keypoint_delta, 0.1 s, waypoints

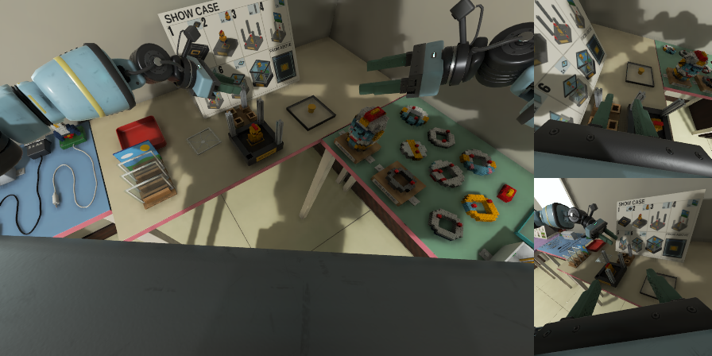R 224 275 413, -83 41 37, 41 0 91, 80. L -97 368 512, 72 54 43, 52 0 -86, 34. Base. Head 3 60. Camera 526, 0 87 50, 100 0 0

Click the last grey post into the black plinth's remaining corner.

R500500499500499502501500501 L506514541499499507497498505 B500500500 E501500
